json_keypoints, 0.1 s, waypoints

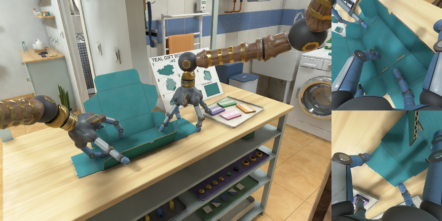R 610 -238 877, 1 0 -100, 100 -2 1, 123, tips 0 -73 179, 143 0 161, 0 69 178, -139 0 164. L 621 119 907, -1 -69 -72, -100 2 -1, 195, tips 0 141 158, 35 0 179, 2 -122 173, -41 0 179. Base. Camera -68 329 1377, 75 -49 -44, -57 -82 -4
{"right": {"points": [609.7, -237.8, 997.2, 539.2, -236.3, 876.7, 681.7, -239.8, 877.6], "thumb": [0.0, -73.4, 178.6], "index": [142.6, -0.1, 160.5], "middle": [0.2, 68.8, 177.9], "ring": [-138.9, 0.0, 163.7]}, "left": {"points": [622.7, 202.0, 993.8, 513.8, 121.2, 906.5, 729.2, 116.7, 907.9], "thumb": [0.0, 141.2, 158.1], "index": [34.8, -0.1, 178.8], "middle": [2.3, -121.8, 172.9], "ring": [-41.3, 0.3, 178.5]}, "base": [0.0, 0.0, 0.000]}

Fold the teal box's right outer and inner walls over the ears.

{"right": {"points": [609.6, -237.1, 993.4, 549.0, -235.8, 873.4, 670.1, -239.1, 873.4], "thumb": [0.0, -62.7, 177.5], "index": [137.3, -0.1, 164.4], "middle": [0.2, 55.1, 176.9], "ring": [-140.0, 0.0, 162.8]}, "left": {"points": [622.3, 201.8, 988.9, 512.0, 120.4, 904.0, 727.3, 113.5, 904.3], "thumb": [0.0, 141.5, 158.4], "index": [35.0, -0.1, 179.1], "middle": [3.1, -117.2, 175.2], "ring": [-47.6, 1.6, 180.1]}, "base": [0.2, -0.3, 0.000]}
